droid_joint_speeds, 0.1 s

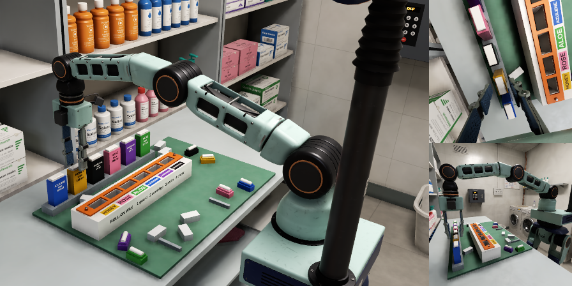R joints -1 68 -2 33 1 78 93, 727 3 134, 0 -1 -100, -100 5 0, 43. Torso joints 435. Base. Camera -256 915 847, 45 -78 -44, -85 -53 6

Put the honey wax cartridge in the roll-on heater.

[-0.01, 0.13, 0.00, 0.04, 0.01, -0.16, 0.00, 0.69, 0.000, 0.000, 0.000, 0.00]
